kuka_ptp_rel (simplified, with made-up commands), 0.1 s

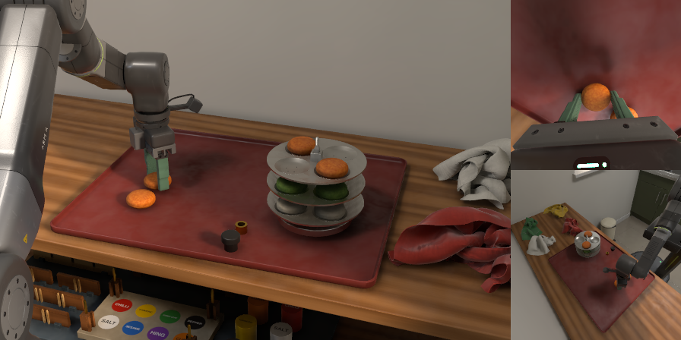R joints -97 61 57 0 61 57, 40 652 26, 0 1 -100, 64 -77 -1, 54. Torso joints 474. Base. Camera 502 -521 702, -19 86 -47, 98 21 -1

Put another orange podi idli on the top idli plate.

PTP_REL {A1 -0.03, A2 -0.57, A3 -0.04, A4 0.00, A5 0.60, A6 0.03}
GRIP(53.2)
